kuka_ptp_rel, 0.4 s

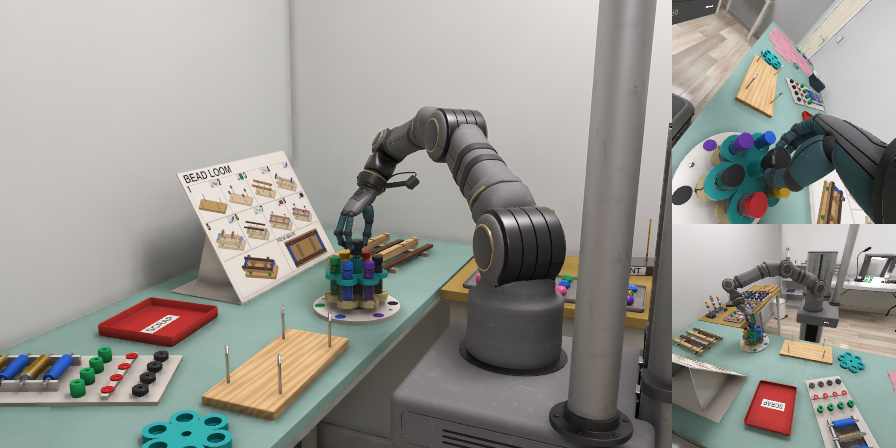R joints 52 54 5 52 29 90 -119, 442 -308 146, 1 -1 -100, 40 92 0, 29, tips 13 18 104, 18 58 105, 3 60 105. Torso joints 538. Base. Camera -102 894 501, 43 -87 -23, -90 -44 -1

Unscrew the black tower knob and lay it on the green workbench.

PTP_REL {A1 -0.59, A2 2.42, A3 0.32, A4 -4.71, A5 -1.43, A6 3.92, A7 -1.65}
GRIP(13.7)
SET_thumb({thumb_x 0.2, thumb_y -1.3, thumb_z 0.3})
